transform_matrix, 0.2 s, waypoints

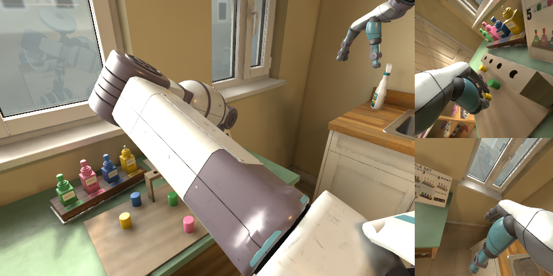R 707 -281 1320, 0 0 -100, 100 0 0, 119, tips 21 -14 152, 30 130 154, 6 130 155. L 693 298 944, -37 7 -93, 17 -97 -14, 6, tips 20 -43 153, 34 -74 155, 9 -63 153. Base. Camera 36 399 1455, 86 -21 -46, -24 -97 -2
right matrix: -0.001 1.000 -0.002 0.707 1.000 0.001 -0.001 -0.281 -0.001 -0.002 -1.000 1.320; gripper: 0.119; thumb: 0.021 -0.014 0.152; index: 0.030 0.130 0.154; middle: 0.006 0.130 0.155
left matrix: 0.914 0.174 -0.367 0.693 0.213 -0.975 0.068 0.298 -0.346 -0.140 -0.928 0.944; gripper: 0.006; thumb: 0.020 -0.043 0.153; index: 0.034 -0.074 0.155; middle: 0.009 -0.063 0.153
base: 0.000 0.000 0.000

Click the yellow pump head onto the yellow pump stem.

right matrix: -0.001 1.000 -0.001 0.706 1.000 0.001 -0.001 -0.281 -0.001 -0.001 -1.000 1.320
left matrix: 0.915 0.173 -0.365 0.692 0.211 -0.975 0.067 0.298 -0.344 -0.138 -0.929 0.912; gripper: 0.000; thumb: 0.022 -0.047 0.152; index: 0.033 -0.068 0.153; middle: 0.009 -0.064 0.153
